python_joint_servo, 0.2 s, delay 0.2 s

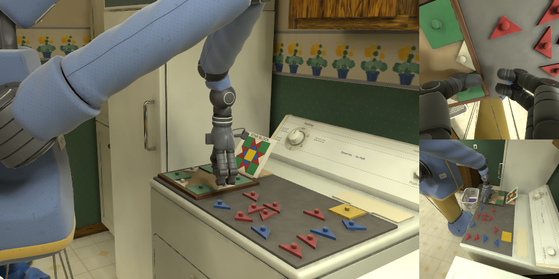R joints 126 17 -122 121 -55 19 -74, 612 5 63, 1 1 -100, -9 -100 -1, 25, tips 0 -24 159, 15 23 160, -15 22 160. Torso joints 647. Base. Camera 153 -1168 523, 33 91 -25, 94 -33 1
arm.servo_j([2.203, 0.296, -2.126, 2.115, -0.966, 0.336, -1.300])
arm.gripper.move(0.025)
arm.move_thumb(0.000, -0.024, 0.159)
arm.move_index(0.015, 0.023, 0.160)
arm.move_middle(-0.015, 0.022, 0.160)
torso.move(0.647)
base.move(0.000, 0.000, 0.000)

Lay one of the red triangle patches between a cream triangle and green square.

arm.servo_j([2.246, 0.450, -2.217, 2.168, -0.983, 0.321, -1.438])
arm.move_thumb(0.000, -0.025, 0.159)
